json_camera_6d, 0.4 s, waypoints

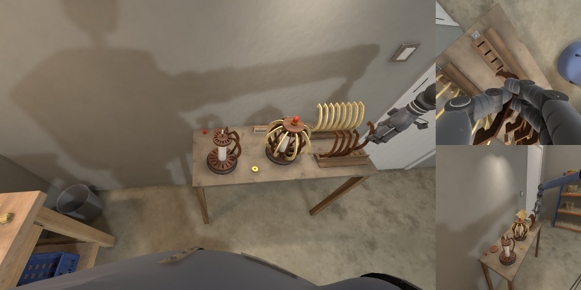R 713 -36 837, -17 54 82, -58 62 -53, 0, tips 0 -5 174, 15 3 175, -15 8 177. Base. Head 8 53. Camera 869, -1 -60 -80
{"arm": {"position": [0.713, -0.036, 0.837], "rotation": [0.799, 0.566, -0.202, -0.575, 0.623, -0.531], "gripper": 0.000, "thumb": [0.000, -0.005, 0.174], "index": [0.015, 0.003, 0.175], "middle": [-0.015, 0.008, 0.177]}, "base": [0.000, 0.000, 0.000], "head": [0.136, 0.921]}

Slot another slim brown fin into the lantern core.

{"arm": {"position": [0.713, -0.002, 0.780], "rotation": [0.931, 0.362, -0.052, -0.316, 0.722, -0.616], "gripper": 0.000, "thumb": [0.000, 0.017, 0.161], "index": [0.015, -0.015, 0.165], "middle": [-0.015, -0.015, 0.165]}, "base": [0.000, 0.000, 0.000], "head": [0.137, 0.921]}
